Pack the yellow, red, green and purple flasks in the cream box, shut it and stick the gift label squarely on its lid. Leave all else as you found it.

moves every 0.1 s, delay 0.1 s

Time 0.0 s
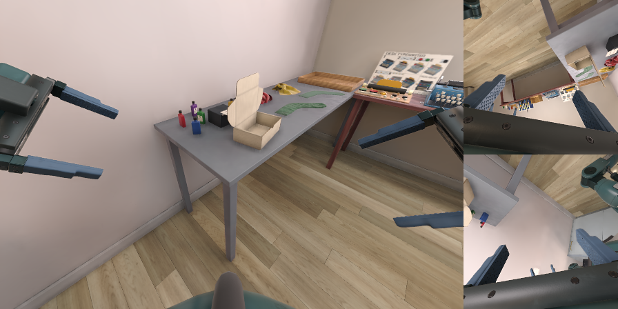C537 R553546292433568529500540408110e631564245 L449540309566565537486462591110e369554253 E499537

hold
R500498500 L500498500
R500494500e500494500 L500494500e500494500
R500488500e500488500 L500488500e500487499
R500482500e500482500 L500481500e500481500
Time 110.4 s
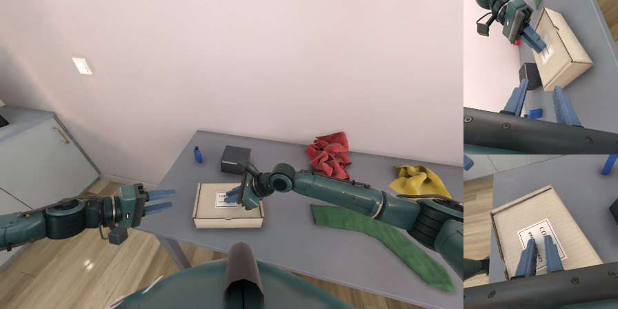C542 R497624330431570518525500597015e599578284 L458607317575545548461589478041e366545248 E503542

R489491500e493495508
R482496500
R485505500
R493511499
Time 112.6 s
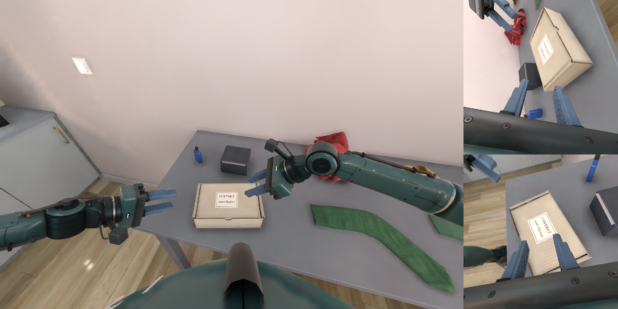C542 R514603325432571518525500597040e615566277 L458607317575545548461589478041e366545248 E503542

hold
hold
hold
hold
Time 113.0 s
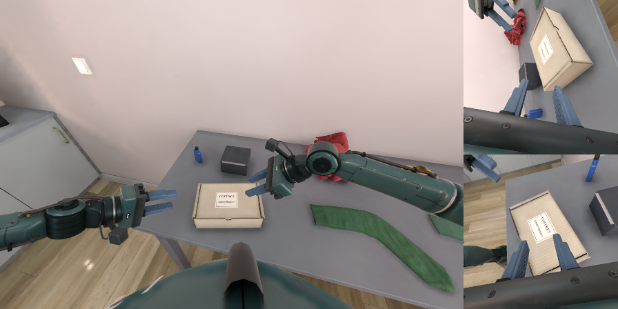C542 R514603325432571518525500597040e615566277 L458607317575545548461589478041e366545248 E503542

hold
hold
hold
hold
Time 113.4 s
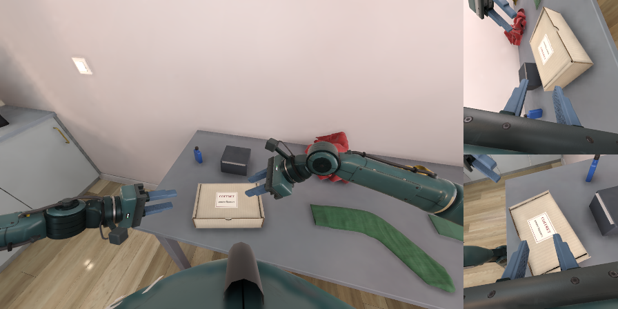C542 R514603325432571518525500597040e615566277 L458607317575545548461589478041e366545248 E503542

done
